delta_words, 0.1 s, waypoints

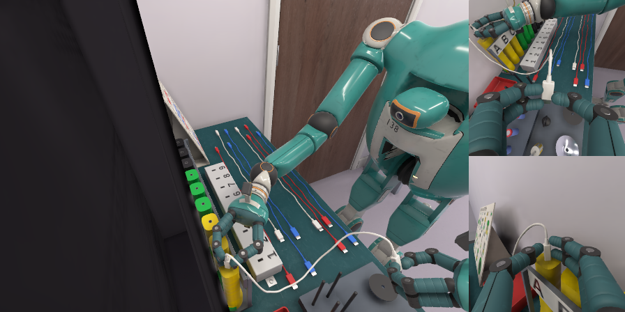R -28 436 218, -37 -1 -93, -93 1 37, 8, tips 0 -13 144, 12 11 146, -12 13 146. L 270 442 196, -57 64 52, 77 18 62, 10, tips 0 15 129, 12 -13 130, -12 -11 130. Base. Camera 633, -3 65 76, 100 4 0

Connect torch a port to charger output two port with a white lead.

R down 2 tipaway 0 open 11t500494502i500506501m500505501 L away 1 tipaway 0 close 10t500492495i500509495m500505498 B499500500
